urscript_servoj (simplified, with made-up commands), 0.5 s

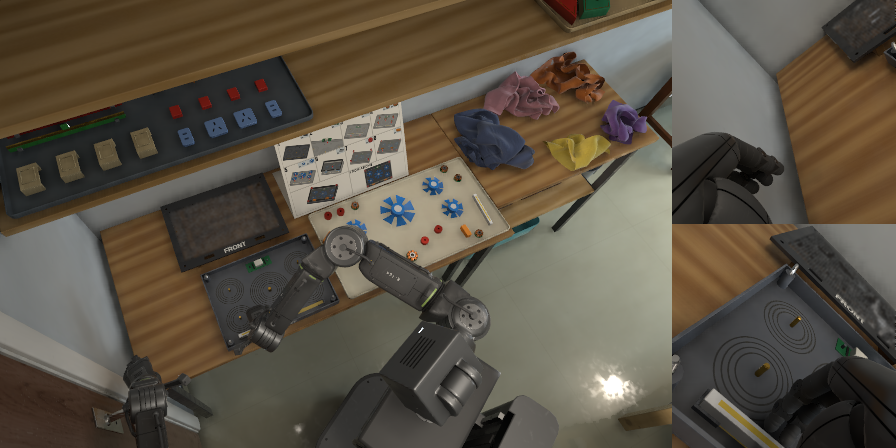R joints 99 2 -123 91 69 -75 127, 511 18 24, -7 4 -100, 86 -51 -9, 13, tips 12 27 105, 21 53 106, 5 52 105, -8 36 49, -19 35 44. L joints 114 56 -123 95 85 -42 28, 599 278 153, 0 0 -100, -97 26 0, 81, tips 13 10 103, 18 -89 104, 3 -90 105, -11 -90 102, -24 -88 86. Torso joints 630. Base. Camera 156 233 1362, 24 -40 -88, -81 -58 4
right: servoj([1.7212, 0.0366, -2.1388, 1.5915, 1.2083, -1.3056, 2.2158])
right: rq_move(213)
right: set_thumb([0.012, 0.027, 0.105])
right: set_index([0.021, 0.053, 0.106])
right: set_middle([0.005, 0.052, 0.105])
right: set_ring([-0.008, 0.036, 0.049])
right: set_little([-0.019, 0.035, 0.044])
left: servoj([1.9899, 0.9722, -2.1490, 1.6588, 1.4870, -0.7279, 0.4940])
left: rq_move(0)
left: set_thumb([0.013, 0.010, 0.103])
left: set_index([0.018, -0.089, 0.104])
left: set_middle([0.003, -0.090, 0.105])
left: set_ring([-0.011, -0.090, 0.102])
left: set_little([-0.024, -0.088, 0.086])
set_torso([0.630])
set_base([0.000, 0.000, 0.0000])

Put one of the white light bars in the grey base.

right: servoj([1.7336, 0.0744, -2.1080, 1.5743, 1.2949, -1.2683, 2.1290])
right: rq_move(201)
right: set_thumb([0.012, 0.024, 0.105])
right: set_little([-0.018, 0.035, 0.044])
set_base([0.000, 0.000, 0.0001])
